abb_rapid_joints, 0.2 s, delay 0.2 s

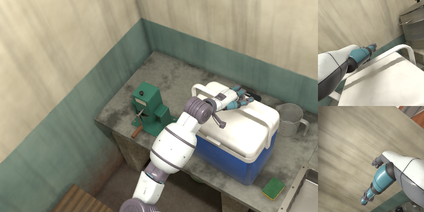R joints 131 28 -36 125 -129 84 -37, 527 56 932, 32 95 5, 95 -32 5, 119, tips 21 -14 152, 30 130 154, 6 130 155. L joints -13 69 66 117 85 -61 5, 571 598 398, 29 -10 -95, -95 7 -30, 0, tips 83 -118 98, 33 -100 130, 6 -106 138. Torso joints 398. Camera -228 166 1677, 41 45 -79, 57 -81 -16
T_ROB_R: MoveAbsJ [131.0,28.3,-35.9,125.2,-129.3,84.1,-37.0], vmax, fine, tool0;
T_ROB_R: g_MoveTo 119.0;
T_ROB_R: Set_thumb [21.3,-13.6,151.9];
T_ROB_R: Set_index [29.9,129.6,153.6];
T_ROB_R: Set_middle [5.7,130.2,154.5];
T_ROB_L: MoveAbsJ [-12.6,69.4,65.8,116.5,85.3,-60.9,5.0], vmax, fine, tool0;
T_ROB_L: g_MoveTo 0.0;
T_ROB_L: Set_thumb [83.3,-117.6,98.3];
T_ROB_L: Set_index [33.1,-100.2,130.2];
T_ROB_L: Set_middle [6.5,-105.5,137.7];
Set_torso [398.2];

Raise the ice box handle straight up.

T_ROB_L: MoveAbsJ [-11.9,71.0,66.2,115.7,85.8,-61.7,5.6], vmax, fine, tool0;
T_ROB_L: Set_thumb [83.8,-117.8,98.1];
T_ROB_L: Set_index [33.1,-100.1,130.2];
T_ROB_L: Set_middle [6.5,-105.5,137.6];
